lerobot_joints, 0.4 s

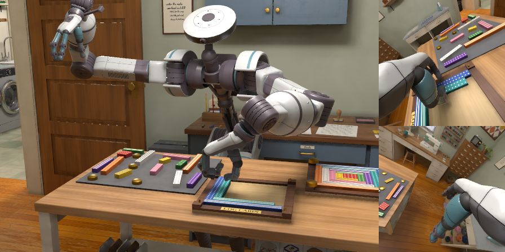R joints 130 70 -51 110 -96 103 -144, 632 -406 1258, 0 0 -100, 100 0 0, 119, tips 21 -14 152, 30 130 154, 6 130 155. L joints 111 48 -66 63 111 -82 -62, 861 362 911, -4 -4 -100, -25 97 -3, 12, tips 24 -35 134, 26 -81 136, 9 -54 92. Torso joints 333. Base. Camera 2043 883 1383, -86 -45 -23, -46 89 -1
{"right_j1.pos": 130.1, "right_j2.pos": 69.8, "right_j3.pos": -50.8, "right_j4.pos": 109.8, "right_j5.pos": -96.0, "right_j6.pos": 102.8, "right_j7.pos": -144.2, "right_grip.pos": 100, "right_thumb_x.pos": 21.3, "right_thumb_y.pos": -13.6, "right_thumb_z.pos": 151.9, "right_index_x.pos": 29.9, "right_index_y.pos": 129.6, "right_index_z.pos": 153.6, "right_middle_x.pos": 5.8, "right_middle_y.pos": 130.3, "right_middle_z.pos": 154.5, "left_j1.pos": 110.6, "left_j2.pos": 48.3, "left_j3.pos": -66.4, "left_j4.pos": 63.4, "left_j5.pos": 111.3, "left_j6.pos": -82.5, "left_j7.pos": -61.7, "left_grip.pos": 10, "left_thumb_x.pos": 24.0, "left_thumb_y.pos": -35.0, "left_thumb_z.pos": 133.6, "left_index_x.pos": 25.8, "left_index_y.pos": -81.0, "left_index_z.pos": 135.5, "left_middle_x.pos": 8.8, "left_middle_y.pos": -54.2, "left_middle_z.pos": 92.1, "t1.pos": 332.9, "forward.pos": 0.0, "left.pos": 0.0, "turn_left.pos": 0.0}

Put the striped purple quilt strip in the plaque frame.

{"right_j1.pos": 130.2, "right_j2.pos": 69.7, "right_j3.pos": -50.7, "right_j4.pos": 109.7, "right_j5.pos": -96.0, "right_j6.pos": 102.9, "right_j7.pos": -144.2, "right_grip.pos": 100, "right_thumb_x.pos": 21.2, "right_thumb_y.pos": -13.5, "right_thumb_z.pos": 151.9, "right_index_x.pos": 30.0, "right_index_y.pos": 129.5, "right_index_z.pos": 153.6, "right_middle_x.pos": 5.7, "right_middle_y.pos": 130.2, "right_middle_z.pos": 154.5, "left_j1.pos": 112.4, "left_j2.pos": 46.7, "left_j3.pos": -68.3, "left_j4.pos": 72.4, "left_j5.pos": 109.2, "left_j6.pos": -78.6, "left_j7.pos": -51.6, "left_grip.pos": 10, "left_thumb_x.pos": 24.1, "left_thumb_y.pos": -35.4, "left_thumb_z.pos": 133.6, "left_index_x.pos": 25.5, "left_index_y.pos": -81.0, "left_index_z.pos": 135.4, "left_middle_x.pos": 8.8, "left_middle_y.pos": -54.5, "left_middle_z.pos": 92.1, "t1.pos": 331.8, "forward.pos": 0.0, "left.pos": -0.1, "turn_left.pos": 0.0}
